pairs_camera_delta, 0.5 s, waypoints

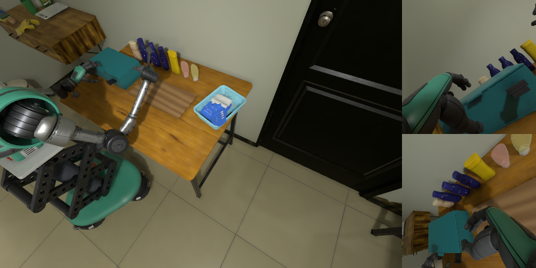R -338 -346 979, -86 -26 44, 50 -22 84, 21, tips 16 32 123, 23 68 124, 6 68 124, -10 40 65, -21 39 59. L -625 -366 1108, 49 -29 82, -28 84 46, 80, tips 15 1 124, 24 -94 125, 7 -94 125, -10 -40 66, -21 -39 60. Base. Camera 1528, -7 -51 -86

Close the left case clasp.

R: position x=-24 y=-32 z=+11 rotation rx=+6.3 ry=+3.2 rz=-16.4 grip=+10 thumb thumb_x=-1 thumb_y=-8 thumb_z=+2 index index_x=+1 index_y=+2 index_z=+1 middle middle_x=+0 middle_y=+1 middle_z=+1 ring ring_x=+0 ring_y=+0 ring_z=+0 little little_x=+0 little_y=+0 little_z=+0 | L: position x=-11 y=+0 z=+5 rotation rx=-0.5 ry=-0.3 rz=+0.2 grip=-1 thumb thumb_x=+0 thumb_y=+0 thumb_z=+0 index index_x=+0 index_y=+0 index_z=+0 middle middle_x=+0 middle_y=+0 middle_z=+0 ring ring_x=+0 ring_y=+0 ring_z=+1 little little_x=+0 little_y=+0 little_z=+0 | base forward=+0 left=+0 turn_left=+0.0
